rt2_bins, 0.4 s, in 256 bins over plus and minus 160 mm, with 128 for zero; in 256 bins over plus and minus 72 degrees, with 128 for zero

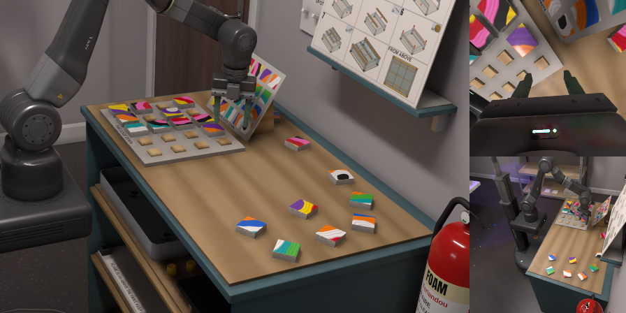R 575 -22 92, 0 0 -100, 86 -51 0, 64. Base. Camera -300 -1622 905, 44 78 -45, 89 -45 7

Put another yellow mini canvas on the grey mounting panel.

0 132 42 126 128 128 107 106 128 128 128
